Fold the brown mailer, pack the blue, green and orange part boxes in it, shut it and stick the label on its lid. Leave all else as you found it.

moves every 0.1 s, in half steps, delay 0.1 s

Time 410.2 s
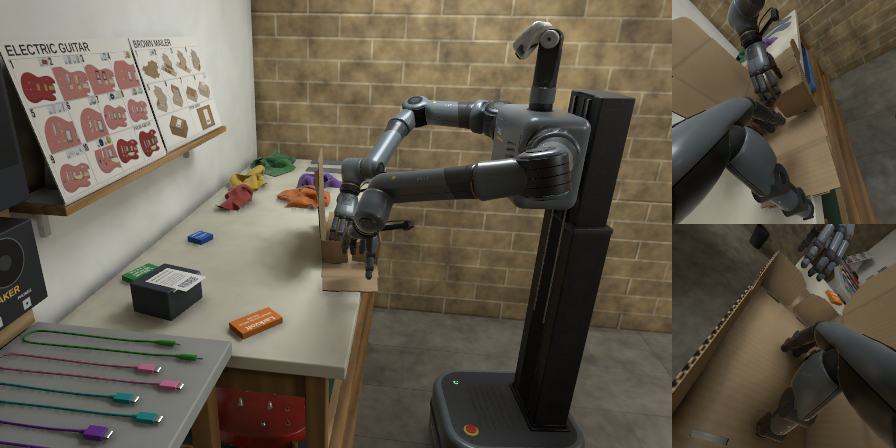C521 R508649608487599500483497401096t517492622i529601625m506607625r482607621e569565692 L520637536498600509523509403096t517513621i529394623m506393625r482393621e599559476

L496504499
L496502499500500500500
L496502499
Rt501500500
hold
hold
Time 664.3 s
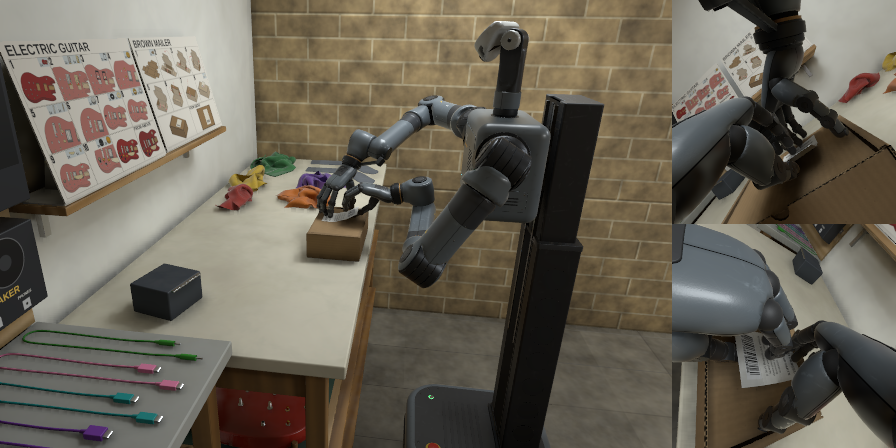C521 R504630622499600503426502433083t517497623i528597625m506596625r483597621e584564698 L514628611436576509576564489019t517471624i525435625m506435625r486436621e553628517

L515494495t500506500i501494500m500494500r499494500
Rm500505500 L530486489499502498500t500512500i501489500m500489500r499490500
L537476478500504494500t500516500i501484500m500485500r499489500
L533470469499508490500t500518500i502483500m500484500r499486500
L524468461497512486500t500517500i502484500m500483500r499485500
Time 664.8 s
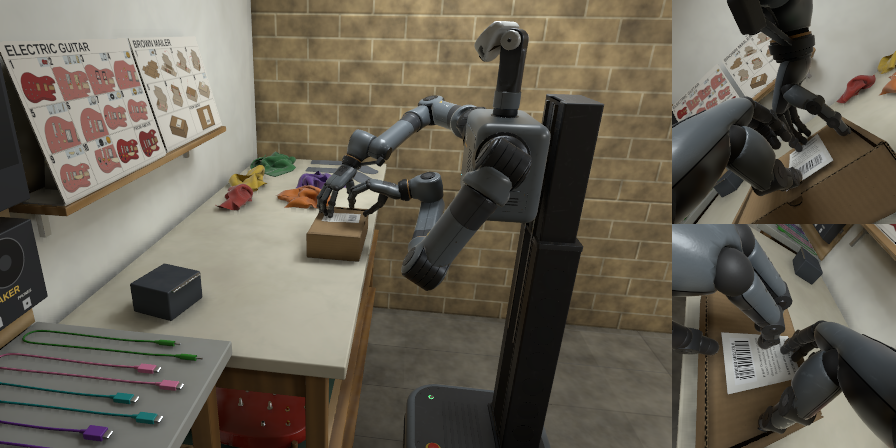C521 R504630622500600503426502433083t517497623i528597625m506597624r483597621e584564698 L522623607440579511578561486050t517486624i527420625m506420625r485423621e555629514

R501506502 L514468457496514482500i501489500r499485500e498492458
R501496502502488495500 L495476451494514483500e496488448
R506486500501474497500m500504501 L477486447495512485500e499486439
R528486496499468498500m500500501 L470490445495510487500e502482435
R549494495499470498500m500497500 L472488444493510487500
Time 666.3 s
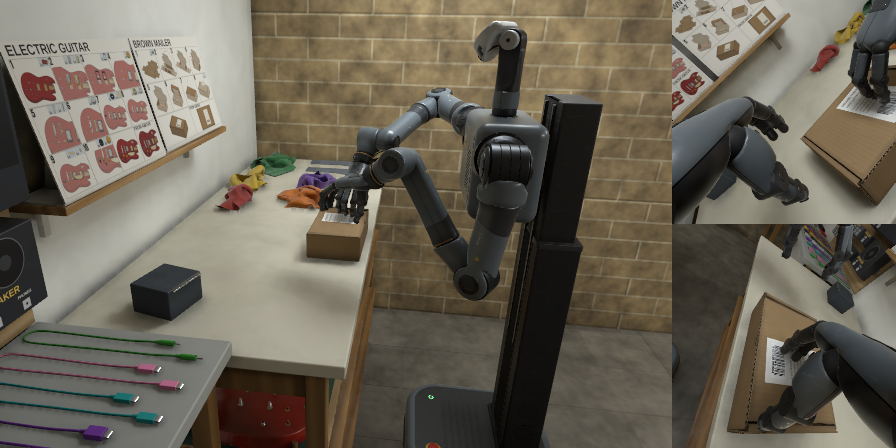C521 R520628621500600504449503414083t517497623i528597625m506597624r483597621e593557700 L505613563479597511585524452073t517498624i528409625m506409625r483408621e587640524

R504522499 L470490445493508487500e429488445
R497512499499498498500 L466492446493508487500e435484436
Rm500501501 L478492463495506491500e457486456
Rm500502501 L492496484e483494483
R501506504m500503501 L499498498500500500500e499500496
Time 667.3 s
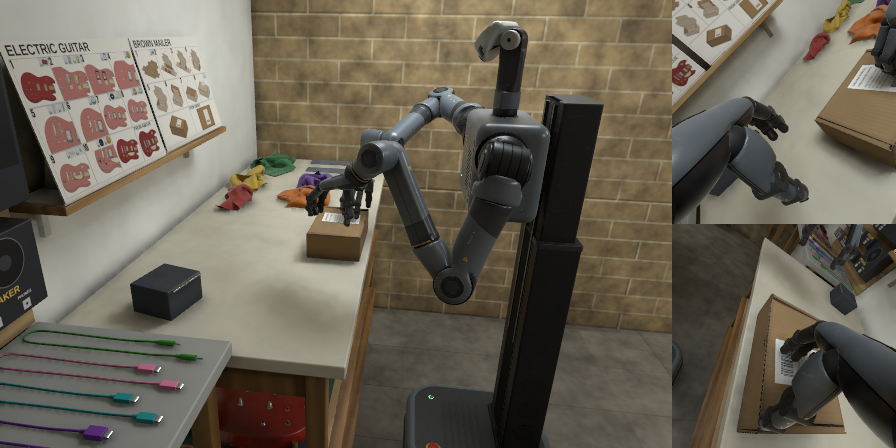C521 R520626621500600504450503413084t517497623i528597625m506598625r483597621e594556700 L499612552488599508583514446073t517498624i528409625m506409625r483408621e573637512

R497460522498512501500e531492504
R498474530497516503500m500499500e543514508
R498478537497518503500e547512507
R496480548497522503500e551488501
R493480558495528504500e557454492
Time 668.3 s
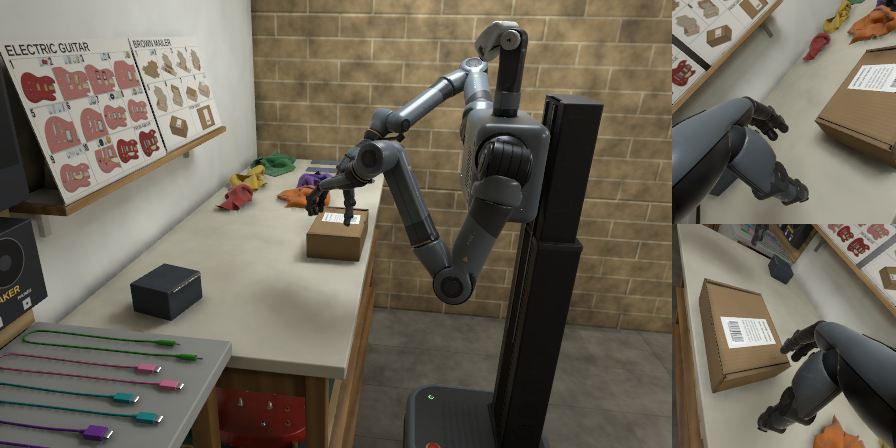C521 R517612648491600496416490447083t517497623i528597625m506597625r483597621e618528690 L500611552488599508583514446073t517498624i528409625m506409625r483408621e573637512

R494480572494536506500
R497484552495524504500
R499492522498510501500
hold
hold
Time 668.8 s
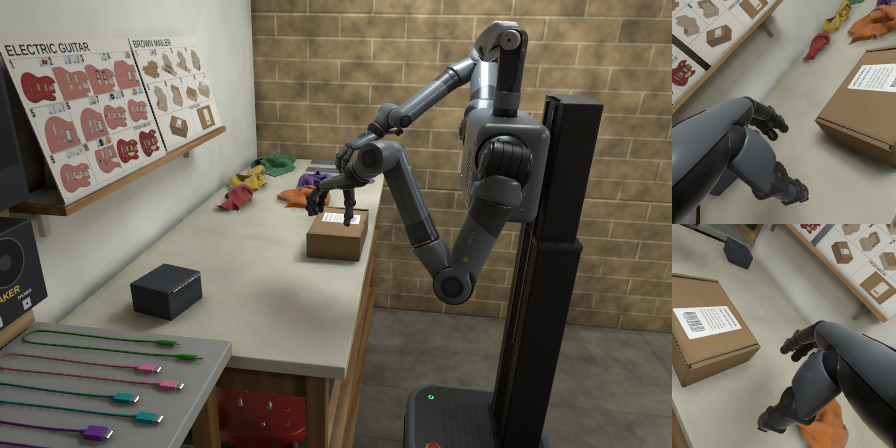C521 R516609659487599494408486464083t517497623i528597625m506597625r483597621e621521684 L500611552488599508583514446073t517498624i528409625m506409625r483408621e573637512

hold
hold
hold
R501502497
hold
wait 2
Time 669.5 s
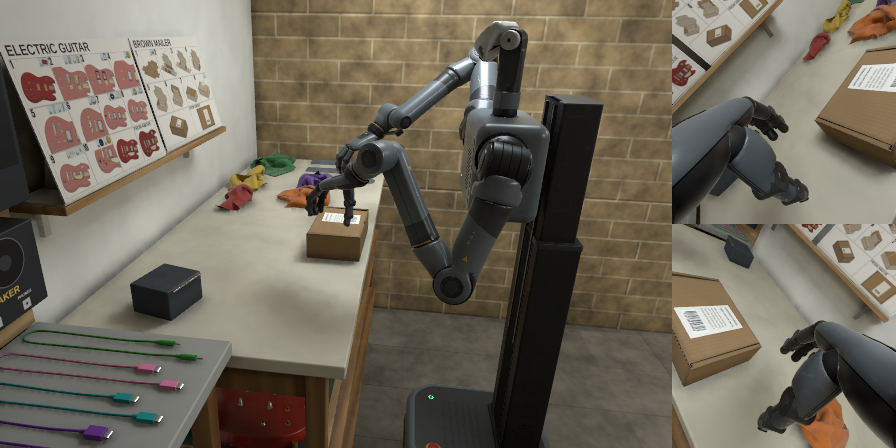C521 R516609659487599495408486463083t517497623i528597625m506597625r483597621e621521684 L499611552488599508583514446073t517498624i528409625m506409625r483408621e573637512

hold
hold
hold
hold
hold
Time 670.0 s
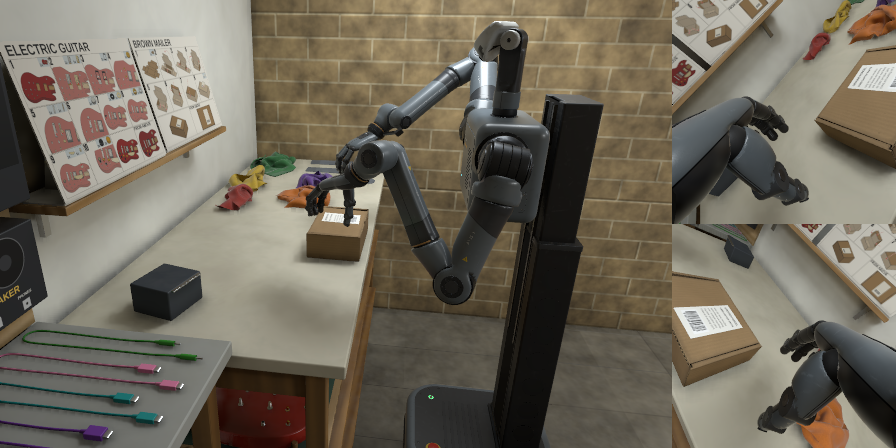C521 R517609659487599495408486463083t517497623i528597625m506597625r483597621e621521684 L499611552488599508583514446073t517498624i528409625m506409625r483408621e573637512

hold
hold
hold
hold
hold
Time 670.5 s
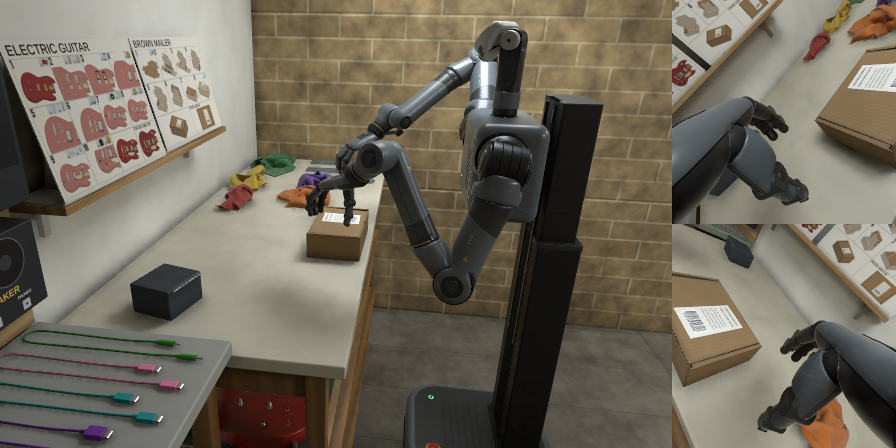C521 R517609659487599495408486463083t517497623i528597625m506597625r483597621e621521684 L499611552488599508583514446073t517498624i528409625m506409625r483408621e573637512

done
